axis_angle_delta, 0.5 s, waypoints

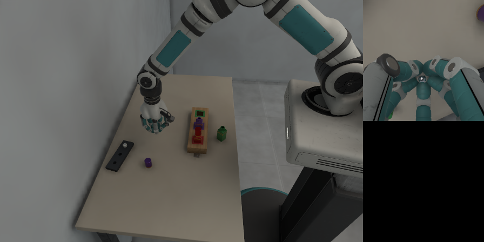R 626 58 96, 1 0 -100, 99 13 1, 9, tips 0 -14 146, 11 -4 146, 7 9 146, -7 10 146, -13 -4 146. Base. Camera 322 670 771, 22 -69 -68, -96 -29 -2

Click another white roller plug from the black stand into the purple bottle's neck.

position: -10.8 -8.9 2.9; rotation: 0.00 0.02 1.00 22.3; gripper: 2.0; thumb: 0.0 2.4 -1.7; index: -3.1 1.1 -2.7; middle: -2.1 -2.7 -2.7; ring: 2.0 -2.8 -2.8; little: 3.3 0.8 -2.6
